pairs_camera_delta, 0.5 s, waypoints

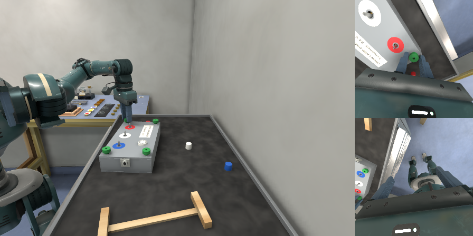R -391 19 344, -3 93 37, -71 24 -66, 110. L -215 -1 780, -2 93 37, -69 -28 66, 29. Base. Camera 1457, 3 -93 -37

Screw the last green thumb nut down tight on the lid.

R: position x=+0 y=+0 z=+0 | L: position x=+0 y=+0 z=+0 rotation rx=-0.2 ry=+12.9 rz=+5.3 grip=-17 | base forward=+0 left=+0 turn_left=+0.0
